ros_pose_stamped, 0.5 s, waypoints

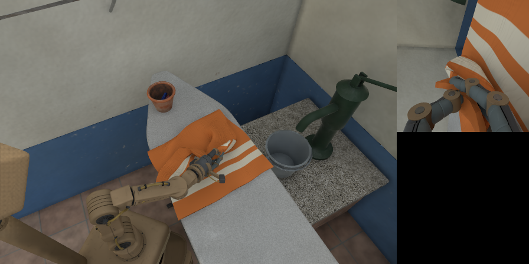R 405 -234 954, 88 -32 -36, -39 -5 -92, 0, tips 0 2 117, 10 -7 118, -10 6 124. Camera -82 -350 1791, 54 21 -82, 33 -94 -3
pose: {position: {x: 0.4051, y: -0.2342, z: 0.9538}, orientation: {x: -0.531, y: 0.631, z: -0.490, w: 0.282}}
gripper: {position: 0.0000}
thumb: {thumb_x: 0.0000, thumb_y: 0.0020, thumb_z: 0.1173}
index: {index_x: 0.0097, index_y: -0.0071, index_z: 0.1184}
middle: {middle_x: -0.0097, middle_y: 0.0061, middle_z: 0.1242}

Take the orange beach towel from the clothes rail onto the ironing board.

pose: {position: {x: 0.4319, y: -0.3278, z: 0.9520}, orientation: {x: -0.529, y: 0.619, z: -0.499, w: 0.297}}
gripper: {position: 0.0002}
thumb: {thumb_x: 0.0000, thumb_y: 0.0224, thumb_z: 0.1019}
index: {index_x: 0.0097, index_y: -0.0201, index_z: 0.1089}
middle: {middle_x: -0.0097, middle_y: -0.0233, middle_z: 0.1070}
